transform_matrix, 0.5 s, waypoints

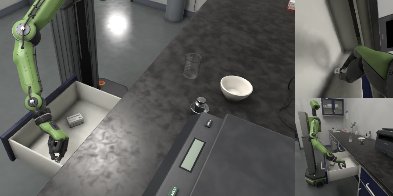R 322 -709 66, 21 -58 -79, 98 18 13, 2, tips 15 34 124, 16 59 125, 7 44 64, -10 42 57. Camera 867 -1163 981, -29 69 -67, 90 44 7
matrix: -0.066 0.976 0.205 0.322 0.795 0.176 -0.581 -0.709 -0.603 0.125 -0.788 0.066; gripper: 0.002; thumb: 0.015 0.034 0.124; index: 0.016 0.059 0.125; middle: 0.007 0.044 0.064; ring: -0.010 0.042 0.057

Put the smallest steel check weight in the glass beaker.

matrix: -0.117 0.963 0.241 0.318 0.787 0.238 -0.570 -0.712 -0.606 0.123 -0.786 0.078; gripper: 0.000; thumb: 0.016 0.042 0.122; index: 0.017 0.051 0.123; middle: 0.006 0.044 0.064; ring: -0.010 0.041 0.057
